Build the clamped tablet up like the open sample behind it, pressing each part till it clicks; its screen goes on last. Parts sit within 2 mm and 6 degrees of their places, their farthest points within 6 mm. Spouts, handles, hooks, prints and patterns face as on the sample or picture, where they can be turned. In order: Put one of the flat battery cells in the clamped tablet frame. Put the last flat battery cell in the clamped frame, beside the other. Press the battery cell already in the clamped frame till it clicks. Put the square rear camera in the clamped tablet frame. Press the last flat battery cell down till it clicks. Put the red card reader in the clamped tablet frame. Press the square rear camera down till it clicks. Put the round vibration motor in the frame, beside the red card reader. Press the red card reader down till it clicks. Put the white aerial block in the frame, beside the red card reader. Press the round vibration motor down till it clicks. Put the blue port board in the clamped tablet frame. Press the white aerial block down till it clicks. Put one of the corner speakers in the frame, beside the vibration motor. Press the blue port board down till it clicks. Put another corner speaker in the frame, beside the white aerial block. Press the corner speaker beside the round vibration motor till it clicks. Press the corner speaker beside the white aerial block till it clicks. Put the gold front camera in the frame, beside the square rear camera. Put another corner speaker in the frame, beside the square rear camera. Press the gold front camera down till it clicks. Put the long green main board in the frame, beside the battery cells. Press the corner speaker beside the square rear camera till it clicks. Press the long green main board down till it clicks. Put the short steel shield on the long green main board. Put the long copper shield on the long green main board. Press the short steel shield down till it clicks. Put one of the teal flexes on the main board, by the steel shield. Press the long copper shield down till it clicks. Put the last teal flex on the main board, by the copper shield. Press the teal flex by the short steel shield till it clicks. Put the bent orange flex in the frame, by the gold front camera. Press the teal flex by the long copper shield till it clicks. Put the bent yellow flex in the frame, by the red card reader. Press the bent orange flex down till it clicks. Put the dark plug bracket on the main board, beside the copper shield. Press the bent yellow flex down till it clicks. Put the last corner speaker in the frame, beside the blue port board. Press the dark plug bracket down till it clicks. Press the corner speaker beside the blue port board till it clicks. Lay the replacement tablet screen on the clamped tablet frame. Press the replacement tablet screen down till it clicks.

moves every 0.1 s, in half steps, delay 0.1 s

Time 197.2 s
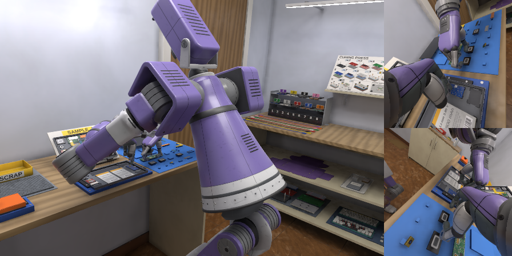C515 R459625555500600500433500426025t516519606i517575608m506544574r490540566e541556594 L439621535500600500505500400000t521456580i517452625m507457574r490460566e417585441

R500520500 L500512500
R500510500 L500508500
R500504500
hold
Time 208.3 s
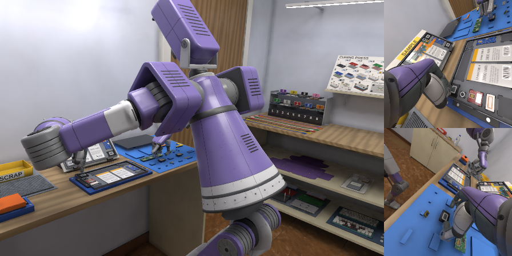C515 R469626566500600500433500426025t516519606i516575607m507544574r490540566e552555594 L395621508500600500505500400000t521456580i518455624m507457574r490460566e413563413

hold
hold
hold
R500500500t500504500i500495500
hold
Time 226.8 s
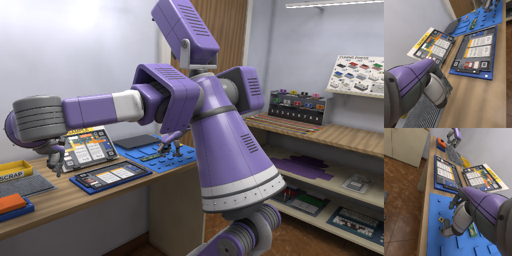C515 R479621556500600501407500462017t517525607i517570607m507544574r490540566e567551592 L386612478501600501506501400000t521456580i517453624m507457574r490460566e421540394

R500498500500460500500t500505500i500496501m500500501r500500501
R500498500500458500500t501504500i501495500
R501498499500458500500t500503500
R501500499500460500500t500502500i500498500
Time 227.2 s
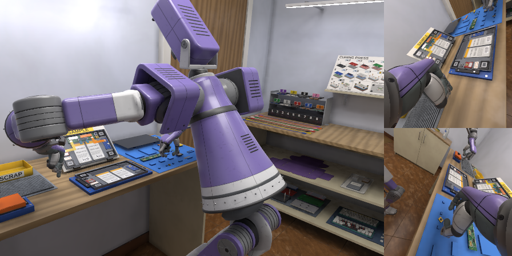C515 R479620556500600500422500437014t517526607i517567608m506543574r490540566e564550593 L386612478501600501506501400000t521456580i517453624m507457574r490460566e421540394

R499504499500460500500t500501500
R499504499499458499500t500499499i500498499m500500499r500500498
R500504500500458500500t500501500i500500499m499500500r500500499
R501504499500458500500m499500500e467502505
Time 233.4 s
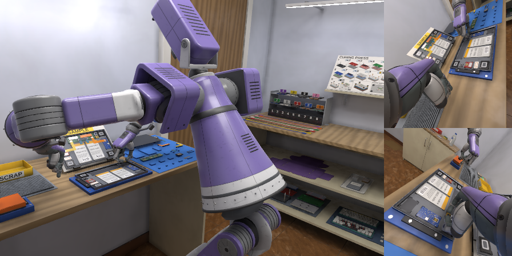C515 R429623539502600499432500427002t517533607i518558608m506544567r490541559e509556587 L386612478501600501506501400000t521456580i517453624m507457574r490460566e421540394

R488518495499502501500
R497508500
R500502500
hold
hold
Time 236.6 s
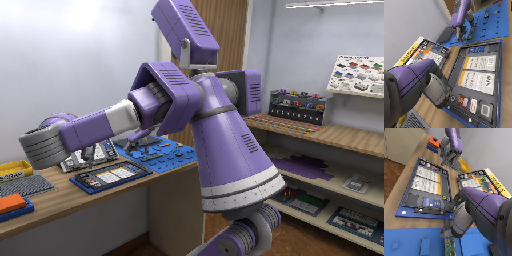C515 R444619552502600500406502466019t517523607i517571607m506543574r490540566e526549594 L406615508500600500505500400000t521456580i517453624m507457574r490460566e415561409

R558502547500540500500e576502507 L560508588
R560502546500540500500e576500504 L560508588
R560502546500540500500 L556508584
R560504546500540500500 L551508578
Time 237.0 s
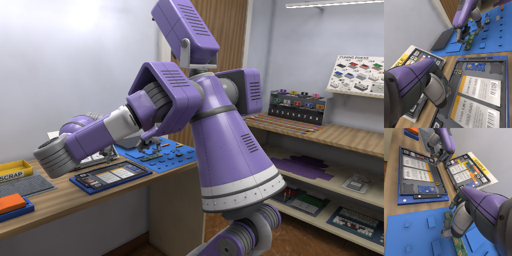C515 R454619560502600500401502490019t517523607i517571607m506543574r490540566e542550596 L417616524500600500505500400000t521456580i517453624m507457574r490460566e413574426

R557502546500540500500 L539504562
R557502546500540500500 L526504541
R558502547501540501500 L515502519
R558502547501538501500
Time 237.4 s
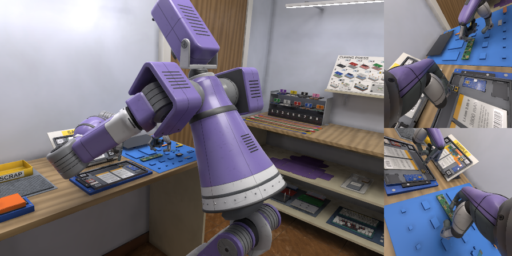C515 R468620571501600499402501522019t517523607i517571607m506543574r490540566e557551594 L425618538500600500505500400000t521456580i517453624m507457574r490460566e414581440

R558504544500538500500
R558504544500540500500
R558504547501540499500
R557502546501538499500
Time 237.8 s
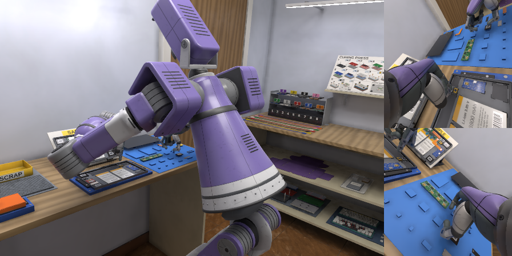C515 R480620580500600499412500548019t517523607i517571607m506543574r490540566e569550591 L426618538500600500505500400000t521456580i517453624m507457574r490460566e414581441

R549502540501534499500
R538502530501526501500
R522502518501514501500
R508500506500506500500
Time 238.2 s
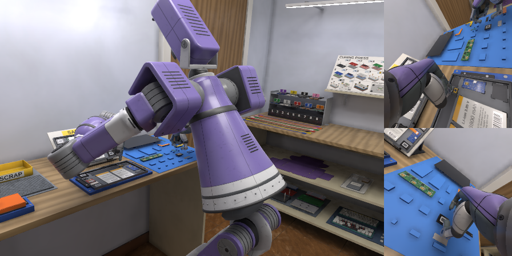C515 R489621588500600500425500566019t517523607i517571607m506543574r490540566e577548588 L426618538500600500505500400000t521456580i517453624m507457574r490460566e414581441

hold
hold
R499510499 L500506500
R500520497e493502504 L500512500
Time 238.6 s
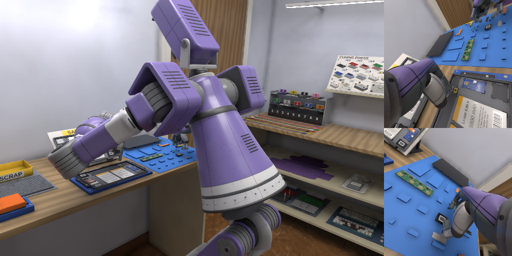C515 R489621588500600500426500567019t517523607i517571607m506543574r490540566e578548588 L426618538500600500505500400000t521456580i517453624m507457574r490460566e414581441

R500530497e488504505 L500518500
R499532499 L500520500
R500530500 L500518500
R500520500 L501514501
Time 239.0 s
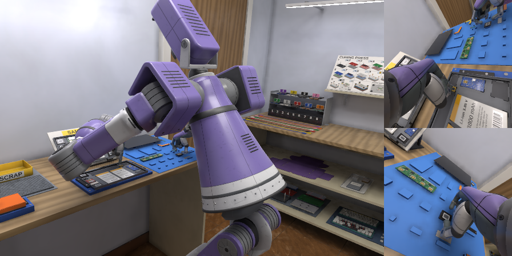C515 R489627588500600500426500567019t517523607i517571607m506543574r490540566e576549589 L426621538500600500505500400000t521456580i517453624m507457574r490460566e415582440

R500512500
L500502500
hold
Rt500503499i500498500
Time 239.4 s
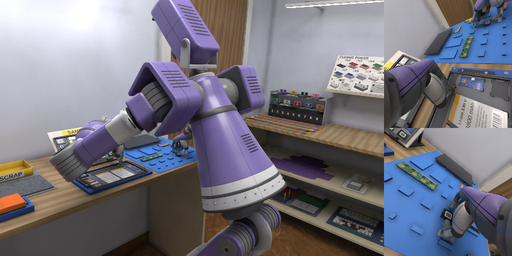C515 R489629588500600500426500567019t517523607i517571607m506543574r490540566e575550589 L426623538500600500505500400000t521456580i517453624m507457574r490460566e416583440

Rt501505499i501495500
Rt501505500
Ri501495500
Ri500495500
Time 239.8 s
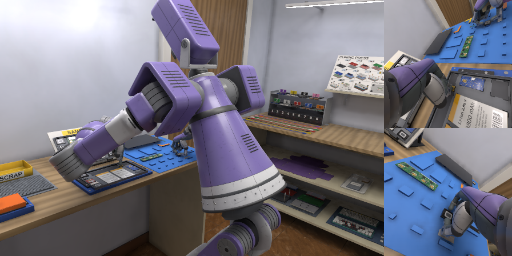C515 R489629588500600500426500567013t517527606i518567607m506543574r490540566e575550589 L426623538500600500505500400000t521456580i517453624m507457574r490460566e416583440

Rt500501500
Rt500499499i500499499m500500499
Rt500501498i501498498m500500497r500500498
Ri500499499r500500497
R500496500t500504499i500497499m500500497 L500504500
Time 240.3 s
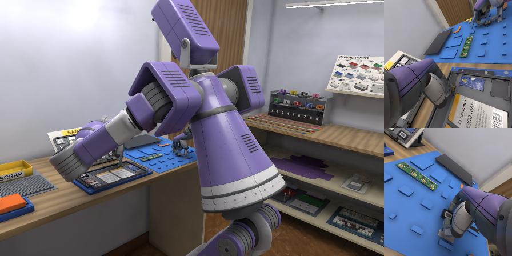C515 R489629588500600500426500567012t517527606i518564607m506543573r490540565e575550589 L426623538500600500505500400000t521456580i517453624m507457574r490460566e416583440

R500492500m500500497r500500497 L500508500
R500486500t500503499m500500497r500500497 L500512500
R500484500i501496499m500500497 L501516499
R500482500t500502499r500501498 L501520499
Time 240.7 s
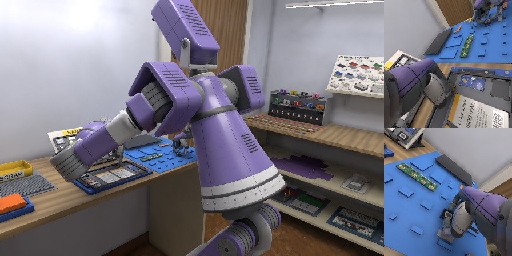C515 R489628588500600500426500567011t518528607i518565608m506543570r490540562e576550589 L426623538500600500505500400000t521456580i517454624m507457574r490460566e416583440

R500482500 L500524497
R499484501 L502526496
R499486501 Li499497501
L502528493
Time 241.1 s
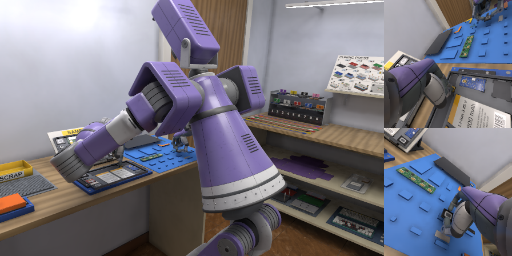C515 R490624588500600500426500567011t518528607i518565608m506543567r490541559e577548588 L426624539500600502505502400000t521456580i518457623m507457574r490460566e416584440

Li499495502
hold
Li499494502
Li499492503
Li498490503
Li498489504
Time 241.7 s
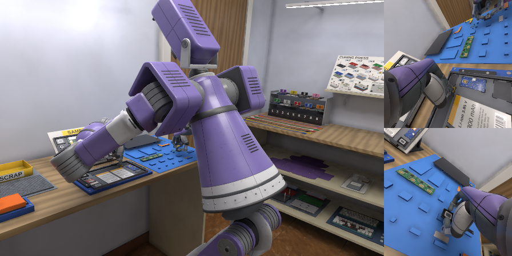C515 R490623588500600500426500567011t518528607i518565608m506543567r490541559e577548588 L425624539500600502505502400000t521456580i518457623m507457574r490460566e416584440

R496500501
hold
L502528493i498488504
Li498487504
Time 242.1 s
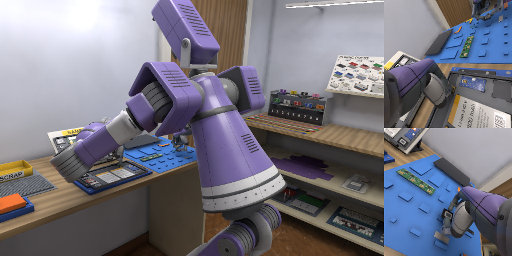C515 R489623588500600500426500567011t518528607i518565608m506543567r490541559e577548588 L426624539500600502505502400000t521456580i518456623m507457574r490460566e416584440

hold
R492500497 L502520490494500500500
R478498487 L502504487493500498500i498486504
R458498471501500501500 L487488471493500498500
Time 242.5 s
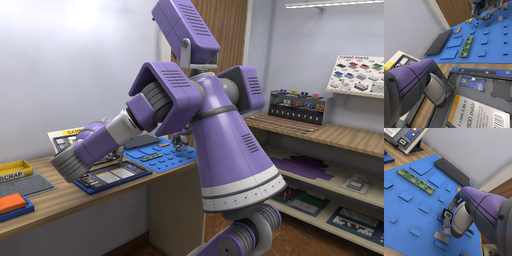C515 R489623587500600500426500567011t518528607i518565608m506543567r490541559e576548588 L426623538500600501505501400000t521456580i518454624m507457574r490460566e416584440

R437498457503500503500 L462474448i498490502e480460451
R422498443504500504500 L437466427i500501500
R413496439503500506500e396538518 L427474415i501507498
R410496436503500506500e386536511 L428484414i501507498
